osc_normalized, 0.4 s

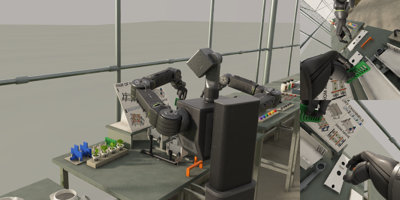R 522 -381 1054, 13 5 -99, 93 34 14, 20, tips 12 23 105, 20 56 105, 5 56 105, -8 34 55, -18 33 49. L 504 -176 1083, 7 3 -100, -31 95 1, 0, tips 12 -32 104, 20 -43 106, 5 -45 105, -9 -36 47, -18 -35 43. Base. Camera -983 931 1545, 83 -50 -24, -51 -86 2

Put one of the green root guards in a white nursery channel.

[0.000, 0.000, 0.000, 0.000, 0.000, 0.000, 0.52, 0.000, 0.000, 0.000, 0.000, 0.000, 0.000, 0.000, 0.000, 0.000, 0.000, 0.000, 0.000, 0.000, 0.000, 0.000, 0.059, -0.186, -0.317, -0.003, -0.010, 0.000, 1.00, 0.000, 0.000, 0.000, 0.000, 0.000, 0.000, 0.000, 0.000, 0.000, 0.000, 0.000, 0.000, 0.000, 0.000, 0.000, 0.000, 0.000, 0.000]
